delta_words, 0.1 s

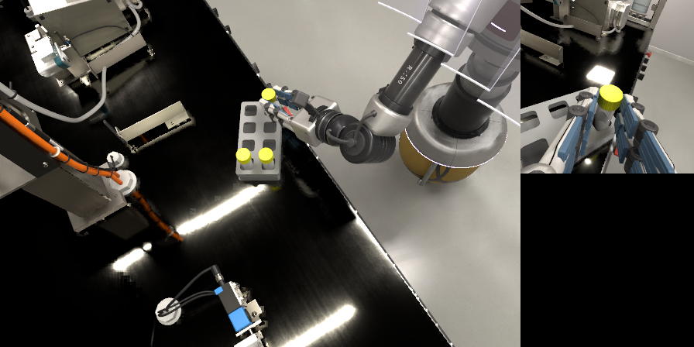R -60 718 468, -64 42 64, 70 -1 71, 29. Camera 807, -12 91 38, 99 13 0

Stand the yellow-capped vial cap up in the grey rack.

R down 5 tipaway 0 close 11
